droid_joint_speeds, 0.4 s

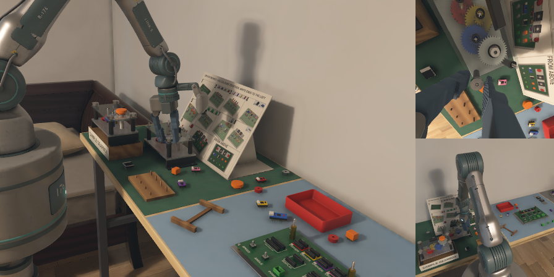R joints -26 31 118 -13 25 142, 487 200 901, 13 -4 -99, 96 -25 14, 30. Torso joints 199. Base. Camera 467 -1031 1363, 10 93 -35, 99 -9 5

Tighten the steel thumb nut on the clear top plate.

[0.09, -0.02, 0.04, 0.68, -0.11, -2.55, 0.66, 0.000, 0.000, 0.000, 0.000]
